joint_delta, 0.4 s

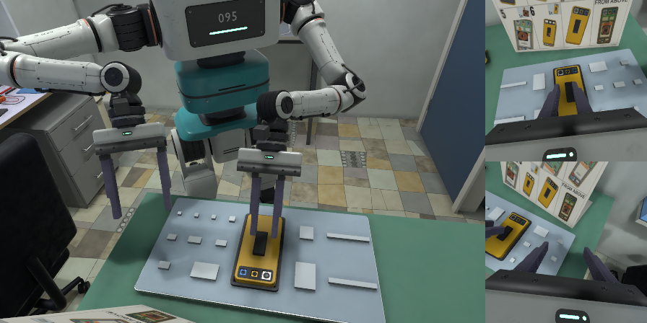R joints 92 73 -99 137 -130 76 80, 454 -302 135, 56 -11 -82, -18 -98 0, 90. L joints 52 9 -63 94 -151 76 37, 554 -79 74, 53 -33 -78, -53 -85 0, 32. Torso joints 373. Base. Camera 931 -235 585, -74 24 -62, 34 94 -6

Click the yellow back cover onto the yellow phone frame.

L549604567526672502341540 B500500500
